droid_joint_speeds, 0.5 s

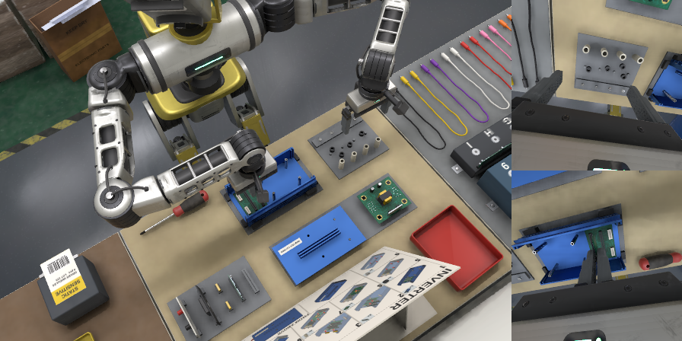R joints 86 23 -85 110 -92 95 -95, 365 -33 96, 0 0 -100, 5 -100 0, 4. L joints 96 76 -90 124 -86 94 -132, 345 305 121, 0 0 -100, 0 -100 0, 110. Torso joints 346. Base. Camera 835 -209 1155, -43 17 -89, 48 87 -7

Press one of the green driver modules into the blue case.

[-0.11, -0.05, -0.11, 0.04, -0.15, -0.10, 0.09, 1.00, 0.00, 0.00, 0.00, 0.00, 0.00, 0.00, 0.00, 0.00, 0.001, 0.000, 0.000, 0.000]
